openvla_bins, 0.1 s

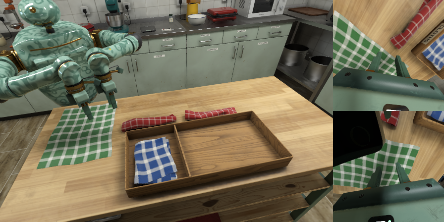R -339 14 762, 12 81 58, 59 41 -69, 40. L -250 -33 811, 10 81 58, 59 42 -69, 38. Base. Camera 606, -6 -77 -63

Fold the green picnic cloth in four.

128 128 128 128 128 128 94 128 128 128 128 128 128 89 127 125 129
